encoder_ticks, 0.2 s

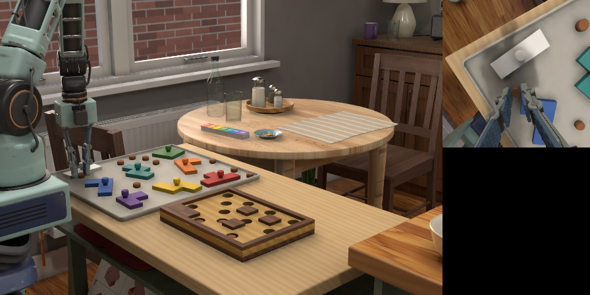R joints -20 32 28 120 -26 34 -11, 326 287 42, 0 0 -100, 98 -20 0, 19. Torso joints 379. Base. Camera -434 -1195 578, 62 73 -29, 76 -65 -1
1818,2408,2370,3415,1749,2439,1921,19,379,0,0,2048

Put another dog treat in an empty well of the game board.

1900,2340,2390,3455,1801,2457,1880,15,379,0,0,2048
